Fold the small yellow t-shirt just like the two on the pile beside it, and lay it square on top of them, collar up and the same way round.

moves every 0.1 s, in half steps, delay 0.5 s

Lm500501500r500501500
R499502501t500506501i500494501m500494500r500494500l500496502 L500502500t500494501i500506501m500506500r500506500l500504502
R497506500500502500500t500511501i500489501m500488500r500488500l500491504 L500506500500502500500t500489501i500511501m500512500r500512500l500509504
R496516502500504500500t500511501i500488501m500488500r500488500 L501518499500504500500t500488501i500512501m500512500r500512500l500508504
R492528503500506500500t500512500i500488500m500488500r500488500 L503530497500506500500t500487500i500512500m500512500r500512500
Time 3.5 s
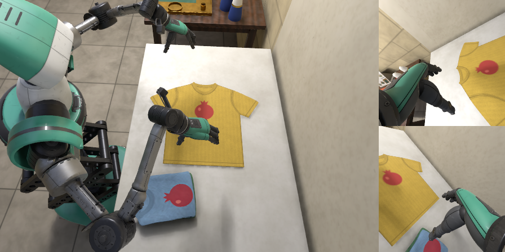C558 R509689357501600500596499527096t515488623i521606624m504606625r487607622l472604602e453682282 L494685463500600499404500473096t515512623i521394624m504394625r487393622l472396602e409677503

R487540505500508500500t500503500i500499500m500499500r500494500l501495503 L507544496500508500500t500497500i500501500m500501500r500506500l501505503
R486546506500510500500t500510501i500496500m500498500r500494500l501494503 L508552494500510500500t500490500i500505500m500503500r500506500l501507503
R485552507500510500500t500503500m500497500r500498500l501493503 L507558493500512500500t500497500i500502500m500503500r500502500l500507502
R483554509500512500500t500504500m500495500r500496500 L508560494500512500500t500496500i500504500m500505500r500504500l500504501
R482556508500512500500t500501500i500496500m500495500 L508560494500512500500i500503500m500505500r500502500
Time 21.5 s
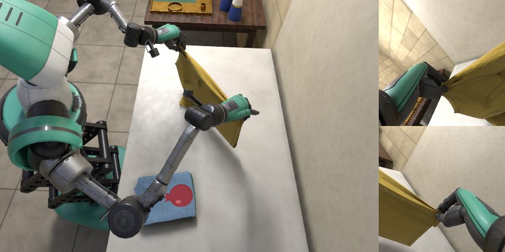C558 R546678376540589524575453547001t516535624i521552626m505551626r488546622l472588610e461686293 L496679456540588525425547453000t516461625i524446626m505446626r488452622l472451609e409658503

R524528515 L522528515
R526522516 L524522515
R524524515 L526524516
R524524515 L524526515
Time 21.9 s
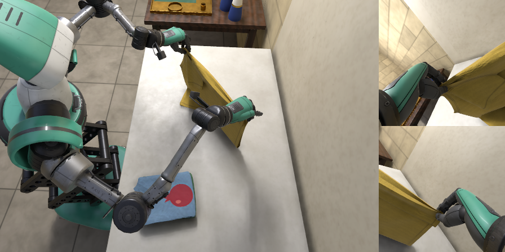C558 R551684379540589524575454547001t516535624i521552626m505551626r488546622l472588610e463688297 L501684459539588525425547453000t516461625i524446626m505446626r488452622l472451609e409661503

R526524514 L524524515
R524524515 L523524516
R524526515e507498515 L523524516
R523526514e507492513 L523524516e503504497
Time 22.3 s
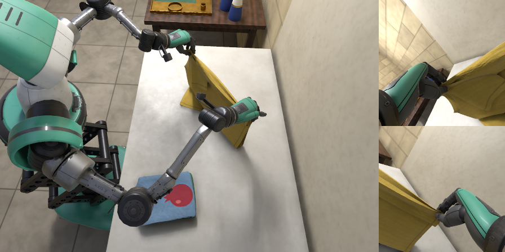C558 R556689382540589524575454547001t516535624i521552626m505551626r488546622l472588610e464690301 L506690462539588525425547453000t516461625i524446626m505446626r488452622l472451609e410664503

R522526512e506494511 L522526515
R517522511 L517524511
R514522508 L514522508
R511516505 L512516508
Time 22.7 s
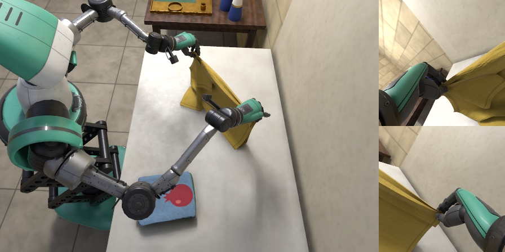C558 R561695386540589524575454547001t516535624i521552626m505551626r488546622l472588610e466691306 L512695465539588525425547453000t516461625i524446626m505446626r488452622l472451609e411666502

R509512505e502496504 L507512507
R504508504e503490500 L504506504
R503504500e503490497 L503502503
Re500494497 L500502500
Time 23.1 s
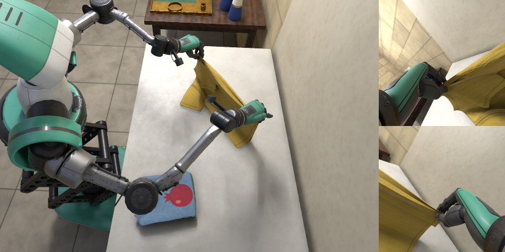C558 R566700388540589524575454547001t516535624i521552626m505551626r488546622l472588610e468690309 L516701468539588525425547454000t516461625i524446626m505446626r488452622l472451609e412668501

hold
hold
hold
hold
